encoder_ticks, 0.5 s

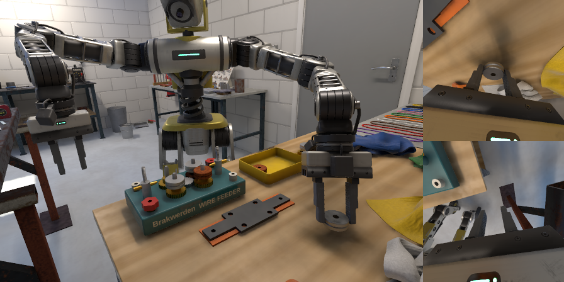R joints 106 45 -119 88 -78 73 7, 497 -268 111, 0 0 -100, 51 -86 0, 33. L joints 72 35 -78 58 72 -61 13, 642 276 39, 37 -7 -93, 18 98 0, 43. Torso joints 395. Base. Camera 1008 39 327, -95 3 -32, 5 100 -5
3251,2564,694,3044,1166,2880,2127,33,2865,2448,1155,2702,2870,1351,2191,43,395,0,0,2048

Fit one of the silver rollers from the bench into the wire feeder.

3247,2566,696,3022,1169,2884,2104,33,2912,2405,1109,2949,2741,1206,2653,33,395,0,0,2048
